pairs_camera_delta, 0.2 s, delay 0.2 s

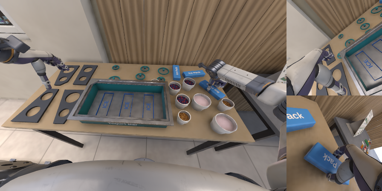R 497 -51 692, 8 73 68, 90 -35 27, 51, tips 15 15 124, 24 80 125, 7 80 125, -10 40 63, -21 39 57. L -360 -80 402, 0 62 78, -6 78 -62, 96, tips 15 12 123, 21 -106 124, 4 -106 125, -13 -107 122, -28 -104 102. Base. Camera 535, 0 -62 -78

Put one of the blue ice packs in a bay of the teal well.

R: position x=-1 y=-13 z=-17 grip=-15 thumb thumb_x=+2 thumb_y=+29 thumb_z=-7 index index_x=-1 index_y=-17 index_z=-2 middle middle_x=-1 middle_y=-16 middle_z=-3 ring ring_x=+0 ring_y=+0 ring_z=-4 little little_x=+0 little_y=+1 little_z=-3
